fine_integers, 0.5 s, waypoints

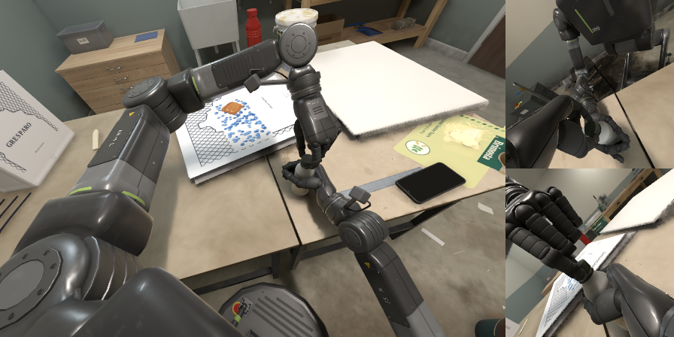R 443 158 828, -14 98 -11, 99 14 0, 0, tips 17 42 120, 21 51 122, 5 36 116, -11 44 117, -28 84 110. L 451 111 897, 0 0 -100, 58 81 0, 10, tips 16 -31 124, 16 -69 125, 6 -43 66, -10 -40 59, -21 -40 53. Camera 157 44 1238, 48 38 -79, 51 -85 -10
44250,15788,82767,-11852,-13585,-10529,0,1669,4239,11965,2146,5138,12200,529,3639,11640,-1090,4389,11650,-2753,8424,10986,45119,11142,89662,-9594,-29880,-54,1009,1564,-3139,12350,1631,-6948,12482,634,-4348,6618,-955,-3976,5879,-2121,-3968,5341

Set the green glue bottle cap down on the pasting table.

44182,15940,82653,-11833,-13577,-10524,0,1818,6936,10661,1911,3189,11123,617,3033,11213,-1099,4120,11538,-2741,8423,10984,45113,11288,89793,6156,-30815,15,0,1704,-5127,11657,1796,-4851,11902,635,-4452,6244,-1051,-4147,5683,-2129,-4092,5096
